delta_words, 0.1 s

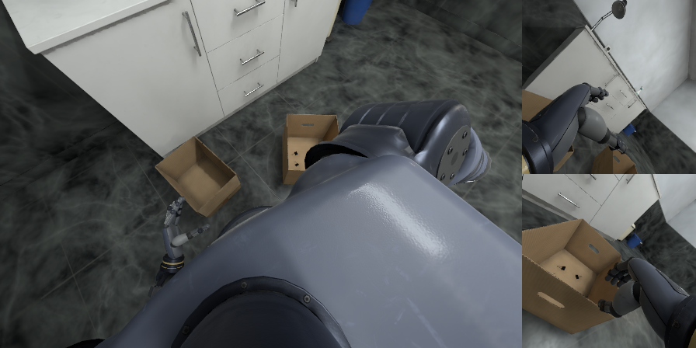R 371 814 358, 5 96 29, -4 -29 96, 39, tips 14 20 124, 21 74 125, 4 74 125, -12 75 122, -28 77 109. L -212 551 81, 70 -7 71, 70 24 -67, 96, tips 15 12 123, 21 -106 124, 4 -106 125, -13 -107 122, -28 -104 102. Camera 1136, 0 93 36, 100 0 0

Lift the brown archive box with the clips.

R down 22 open 1t500500500i500500500m500500500r500500500l500499500 L down 22
